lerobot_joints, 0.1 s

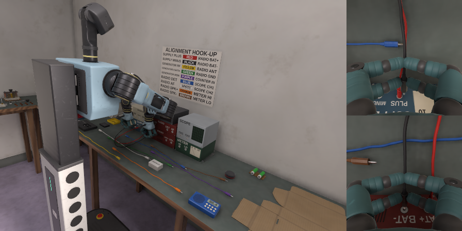R joints 63 10 -94 74 64 -73 -22, 456 6 807, 4 1 -100, 0 100 1, 0, tips 19 -5 107, 19 6 108, -19 11 108, -19 -10 108. L joints 44 47 -72 107 54 -81 -32, 414 181 829, 5 0 -100, -1 100 0, 0, tips 19 5 107, 19 -6 107, -19 -11 107, -19 10 107. Torso joints 760. Base. Camera -397 -838 1403, 75 57 -32, 63 -77 10
{"right_j1.pos": 62.8, "right_j2.pos": 9.8, "right_j3.pos": -94.5, "right_j4.pos": 73.6, "right_j5.pos": 64.1, "right_j6.pos": -73.3, "right_j7.pos": -21.5, "right_grip.pos": 0, "right_thumb_x.pos": 18.6, "right_thumb_y.pos": -5.2, "right_thumb_z.pos": 107.4, "right_index_x.pos": 18.6, "right_index_y.pos": 5.8, "right_index_z.pos": 107.7, "right_middle_x.pos": -18.6, "right_middle_y.pos": 10.8, "right_middle_z.pos": 107.7, "right_ring_x.pos": -18.6, "right_ring_y.pos": -10.2, "right_ring_z.pos": 107.8, "left_j1.pos": 44.0, "left_j2.pos": 47.2, "left_j3.pos": -72.2, "left_j4.pos": 107.0, "left_j5.pos": 53.7, "left_j6.pos": -80.8, "left_j7.pos": -31.8, "left_grip.pos": 0, "left_thumb_x.pos": 18.6, "left_thumb_y.pos": 4.9, "left_thumb_z.pos": 107.3, "left_index_x.pos": 18.6, "left_index_y.pos": -5.9, "left_index_z.pos": 107.4, "left_middle_x.pos": -18.6, "left_middle_y.pos": -10.7, "left_middle_z.pos": 107.3, "left_ring_x.pos": -18.6, "left_ring_y.pos": 10.2, "left_ring_z.pos": 107.1, "t1.pos": 760.4, "forward.pos": 0.0, "left.pos": 0.0, "turn_left.pos": 0.0}

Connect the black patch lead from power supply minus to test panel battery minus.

{"right_j1.pos": 62.7, "right_j2.pos": 8.8, "right_j3.pos": -94.1, "right_j4.pos": 70.7, "right_j5.pos": 64.4, "right_j6.pos": -72.7, "right_j7.pos": -23.4, "right_grip.pos": 0, "right_thumb_x.pos": 18.6, "right_thumb_y.pos": 3.9, "right_thumb_z.pos": 100.3, "right_index_x.pos": 18.6, "right_index_y.pos": -8.6, "right_index_z.pos": 95.5, "right_middle_x.pos": -18.6, "right_middle_y.pos": -3.9, "right_middle_z.pos": 95.7, "right_ring_x.pos": -18.6, "right_ring_y.pos": 4.7, "right_ring_z.pos": 94.9, "left_j1.pos": 44.0, "left_j2.pos": 47.2, "left_j3.pos": -72.2, "left_j4.pos": 107.0, "left_j5.pos": 53.7, "left_j6.pos": -80.9, "left_j7.pos": -31.8, "left_grip.pos": 0, "left_thumb_x.pos": 18.6, "left_thumb_y.pos": -4.7, "left_thumb_z.pos": 99.4, "left_index_x.pos": 18.6, "left_index_y.pos": 8.1, "left_index_z.pos": 95.1, "left_middle_x.pos": -18.6, "left_middle_y.pos": 4.1, "left_middle_z.pos": 95.3, "left_ring_x.pos": -18.6, "left_ring_y.pos": -4.5, "left_ring_z.pos": 95.2, "t1.pos": 760.4, "forward.pos": 0.0, "left.pos": 0.0, "turn_left.pos": 0.0}
